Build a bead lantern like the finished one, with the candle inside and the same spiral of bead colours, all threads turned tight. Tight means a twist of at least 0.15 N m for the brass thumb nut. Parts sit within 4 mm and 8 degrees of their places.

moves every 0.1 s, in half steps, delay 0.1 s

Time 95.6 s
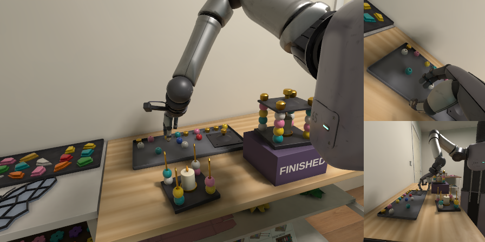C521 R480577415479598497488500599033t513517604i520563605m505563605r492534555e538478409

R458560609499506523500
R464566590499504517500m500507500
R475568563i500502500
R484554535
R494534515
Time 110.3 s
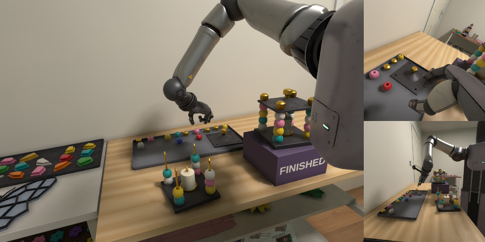C521 R510576439492589545598500519035t513516605i520563606m506563605r492534555e540484414

R495536626509528501500
R496546621507526502500
R496556615507522502500
R498564595
R499566568504508501500
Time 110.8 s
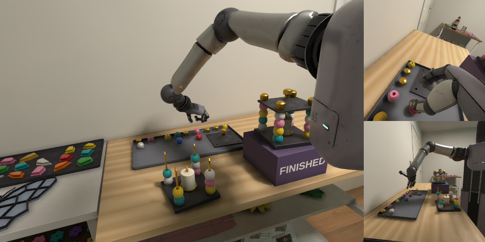C521 R510586464500587549600500501035t513516605i520563606m506563605r492534555e534499416

R499552536
R499532515
hold
hold
hold
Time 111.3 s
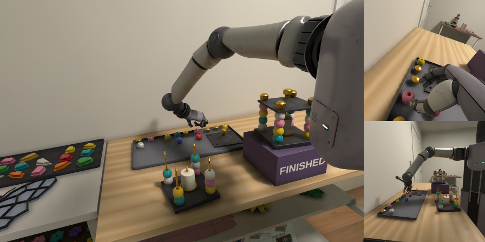C521 R510593469501587550600500500035t513516605i520563606m506563605r492534555e531507415

hold
R501510508
R500520519501498502500
R501532523
R500538519
R501536508
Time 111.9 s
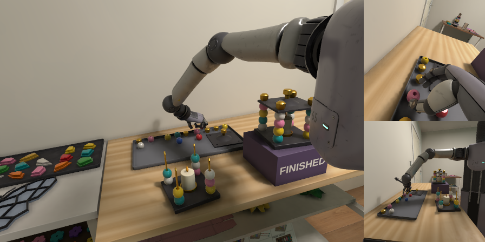C521 R510598473500587550600500500035t513516605i520563606m506563605r492534555e530512414

R501530502t500505500i500495500m500495500
R499518498
R501510497t500505500i500494500m500495500
Rt500505500i500494500m500494500
R501494497t500504500
